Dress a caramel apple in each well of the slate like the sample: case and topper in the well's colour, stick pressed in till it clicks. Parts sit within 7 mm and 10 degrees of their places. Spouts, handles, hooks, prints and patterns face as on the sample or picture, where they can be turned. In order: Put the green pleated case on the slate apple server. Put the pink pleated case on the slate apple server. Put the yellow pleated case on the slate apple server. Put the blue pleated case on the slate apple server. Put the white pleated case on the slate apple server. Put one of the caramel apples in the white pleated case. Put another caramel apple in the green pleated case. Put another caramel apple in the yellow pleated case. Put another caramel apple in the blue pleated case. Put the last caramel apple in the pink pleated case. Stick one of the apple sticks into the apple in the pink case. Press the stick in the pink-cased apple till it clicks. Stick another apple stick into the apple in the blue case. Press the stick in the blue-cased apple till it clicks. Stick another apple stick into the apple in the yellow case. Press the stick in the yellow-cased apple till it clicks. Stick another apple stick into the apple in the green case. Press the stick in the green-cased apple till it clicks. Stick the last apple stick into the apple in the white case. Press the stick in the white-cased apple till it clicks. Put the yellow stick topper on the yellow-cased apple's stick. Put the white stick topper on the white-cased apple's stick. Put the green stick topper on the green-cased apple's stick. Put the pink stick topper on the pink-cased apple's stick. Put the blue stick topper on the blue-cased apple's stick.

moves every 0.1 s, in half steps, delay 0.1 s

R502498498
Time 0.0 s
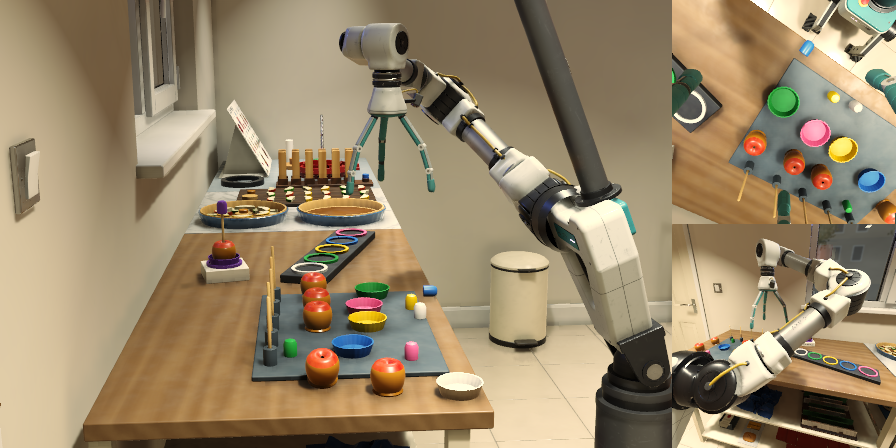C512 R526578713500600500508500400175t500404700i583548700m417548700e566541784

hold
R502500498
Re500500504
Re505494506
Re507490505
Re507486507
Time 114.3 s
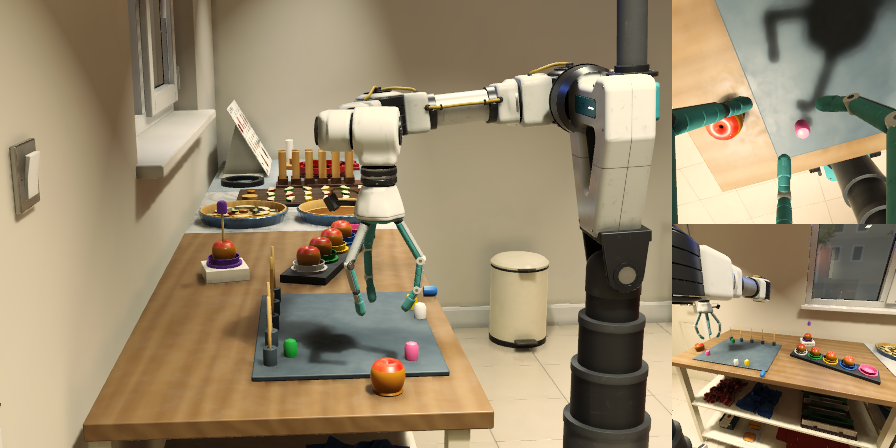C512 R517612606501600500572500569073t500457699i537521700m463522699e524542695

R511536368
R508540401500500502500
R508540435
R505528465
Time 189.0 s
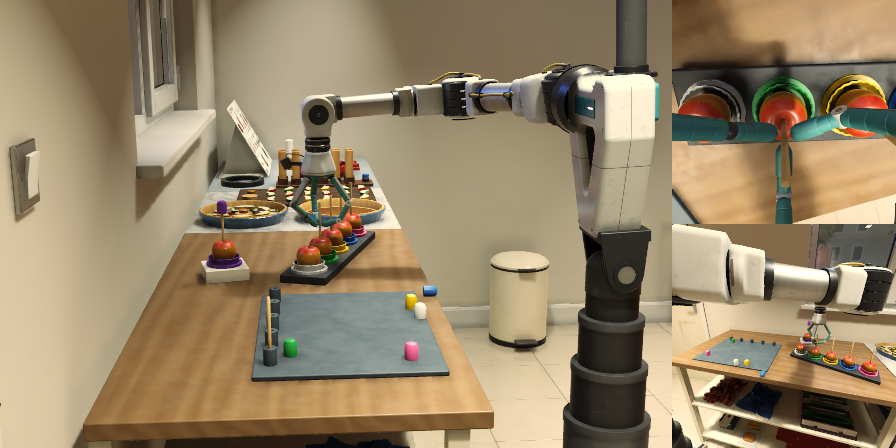C512 R490619774500600502575499566014t500487667i512507667m488507667e577540790

R504480498
R504462496
R504436496
R506418495
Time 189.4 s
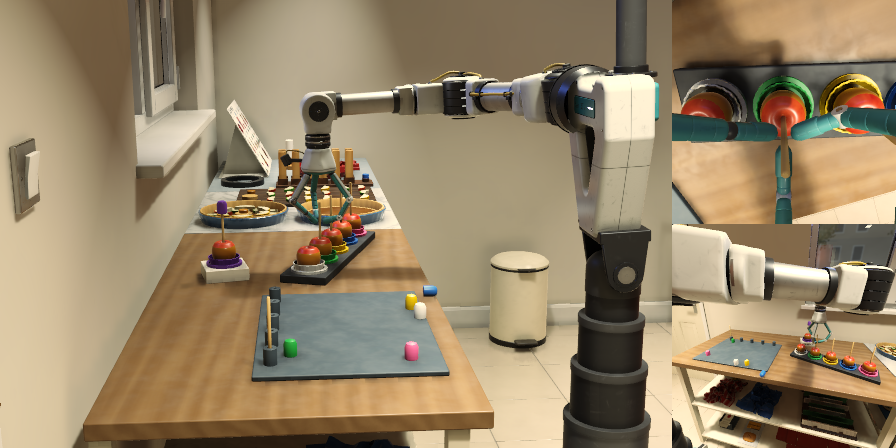C512 R490615774500600502575499566014t500487667i512507667m488507667e578538790

R504418498498500500500
R504430498496500500500
R504454498
hold
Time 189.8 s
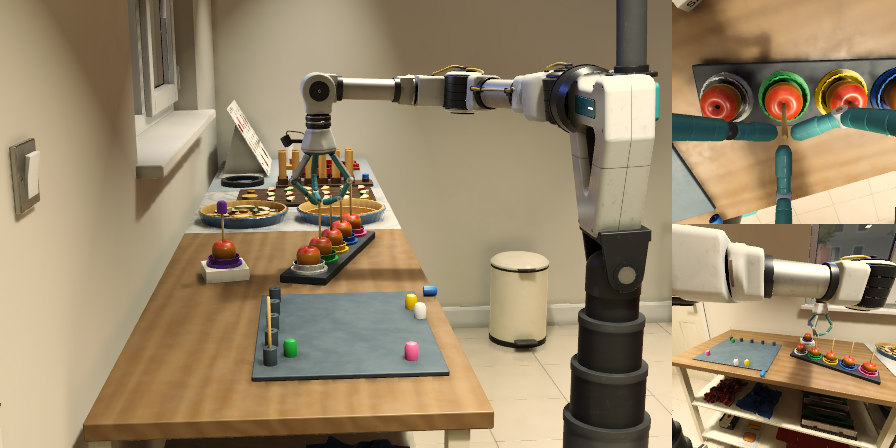C512 R490604773500600500575500566014t500487667i512507667m488507667e578536790

hold
hold
hold
Rt500502500i498499500m502499500
Rt500504500i496498500m504498500
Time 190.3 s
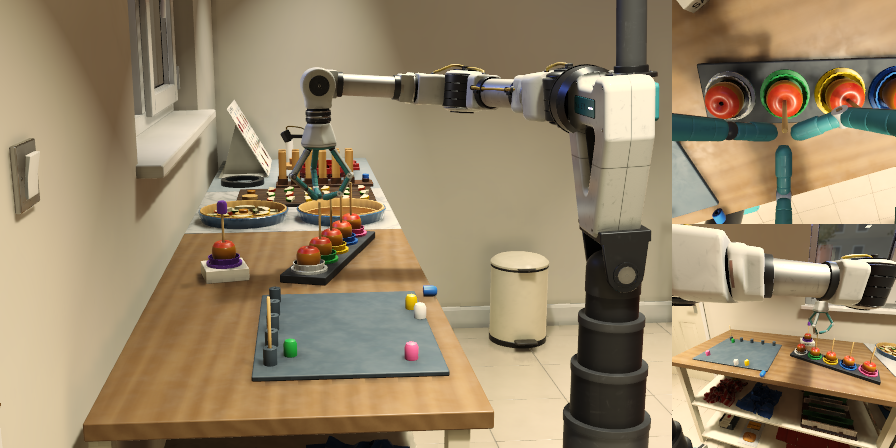C512 R490603773500600500575500566013t500487667i511507667m488506667e578536790

Ri496498500
Rt500504500i496497500m504498500
Rt500504500i496497500m504498500
Rt500504500i496497500m504498500
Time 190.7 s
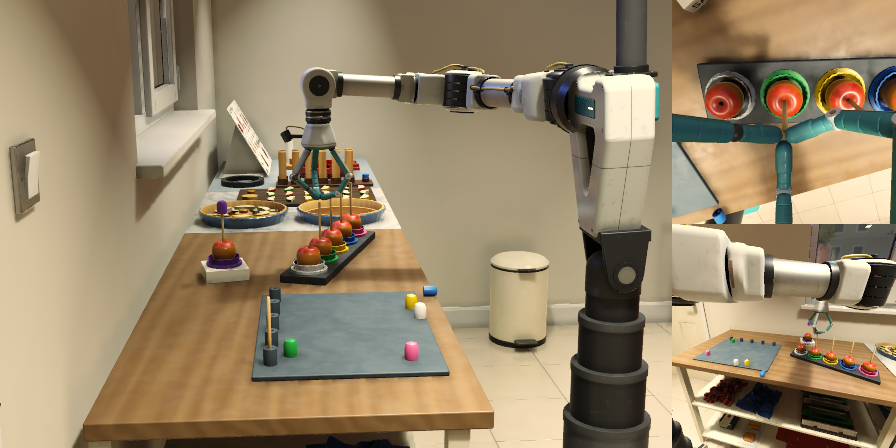C512 R490603773500600500575500566001t500493667i506503667m494504667e578536790

R502498498t500504500i496498500m504498500
R502506500t500501500i498499499m502499499
R502516500t500503498i496498497m504498497
R502524500t500503498
R502526500i496498498m504498498
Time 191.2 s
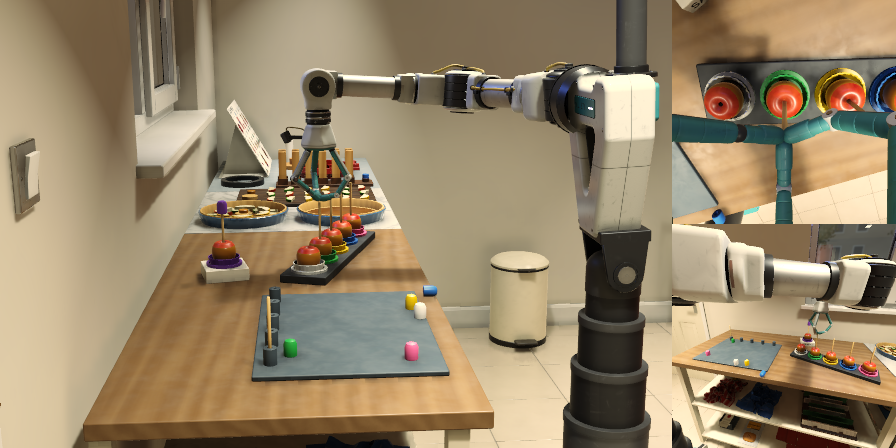C512 R490604773500600500575500566000t500494667i505503668m494503668e578536790

R504528500
R504534500t500504498i494497499m506497498
hold
hold
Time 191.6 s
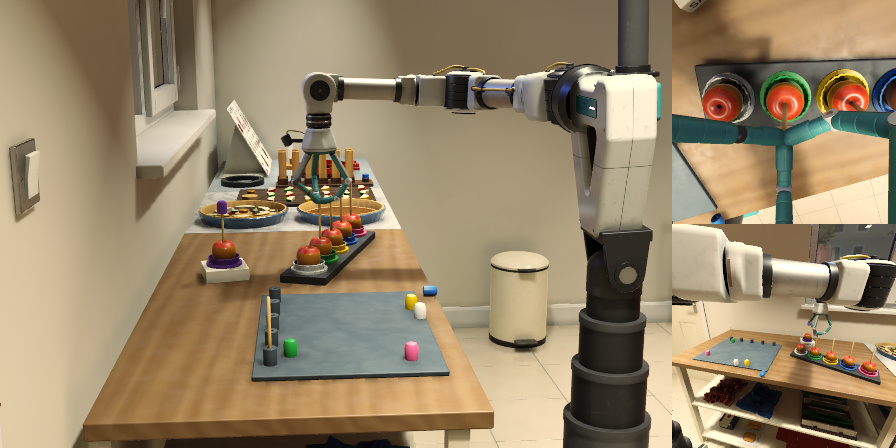C512 R490606773499600500575501566000t500495666i505503665m495503665e578537790

R502530502i494497500
hold
hold
hold
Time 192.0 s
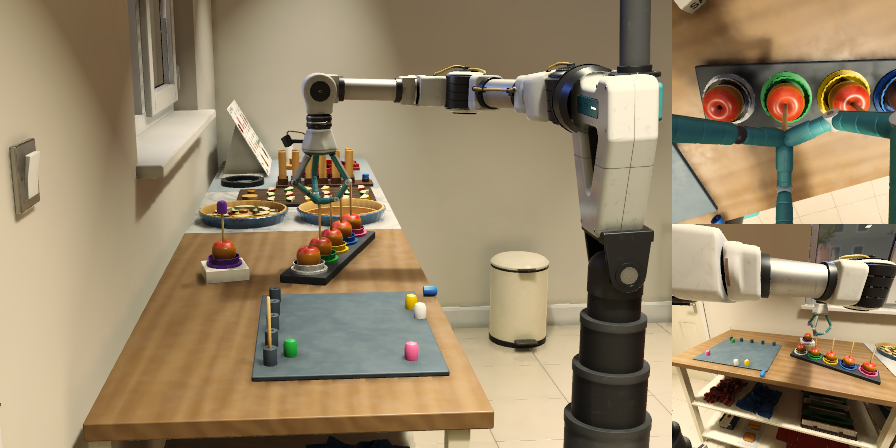C512 R490606773499600500575501566000t500495665i505503664m495503665e578537790

R504520502
R504510502t500503500i495497501m504497500
R504500502t500501500i498499500m502499500
R504488500t500499500i499500500m500501500
R504474496t500499500i501501500m499501500e500488500
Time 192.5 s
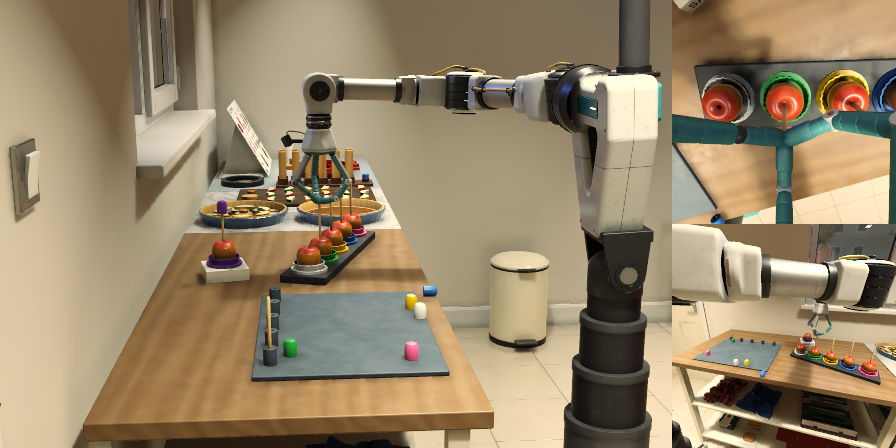C512 R490606773500600500575500566000t500495665i505503664m495504665e578537790

R503458486t500497500i502501500m498501500e496482498
R497450452t500492501i507503501m494503501
R494454414i506503502
R486466379t500495501i505503502m495502501
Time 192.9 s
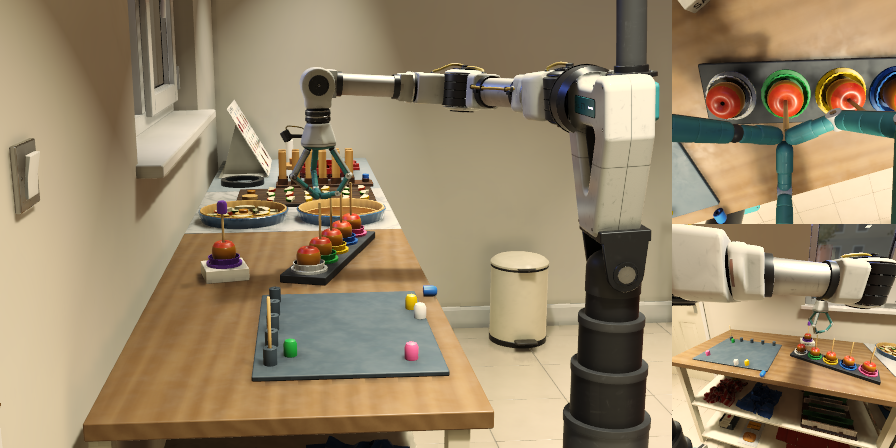C512 R490601770500600500575500566011t500488666i510505665m490506666e576534789

R484476361t500498501m498501501
R484484353i501501501
R483490349
R483494347
